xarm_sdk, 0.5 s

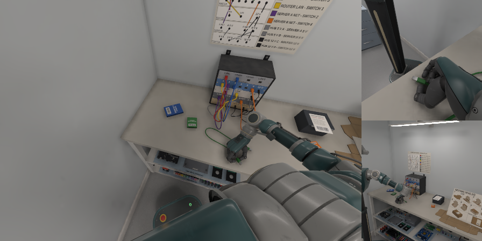R 197 -363 -4, -53 6 -85, 12 99 -1, 10, tips 18 29 106, 18 65 107, 6 43 74, -10 40 66, -21 39 60. Base. Camera 117 -32 632, 54 -21 -82, -37 -93 0
arm.set_servo_cartesian([197.2, -362.7, -3.8, -179.6, -31.9, 173.0])
arm.set_gripper_position(90)
arm.move_thumb(17.9, 29.0, 105.9)
arm.move_index(17.9, 64.8, 107.0)
arm.move_middle(6.2, 43.4, 74.4)
arm.move_ring(-9.7, 40.3, 65.8)
arm.move_little(-21.3, 38.9, 59.6)
base.move(0.0, 0.0, 0.0)

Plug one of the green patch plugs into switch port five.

arm.set_servo_cartesian([195.9, -362.5, -7.0, -179.3, -32.5, 172.9])
arm.set_gripper_position(16)
arm.move_thumb(17.9, 34.0, 106.9)
arm.move_index(18.2, 58.3, 108.4)
arm.move_middle(6.2, 43.5, 74.9)
arm.move_ring(-9.7, 40.8, 66.2)
arm.move_little(-20.5, 39.0, 60.0)
base.move(0.1, 0.1, 0.0)
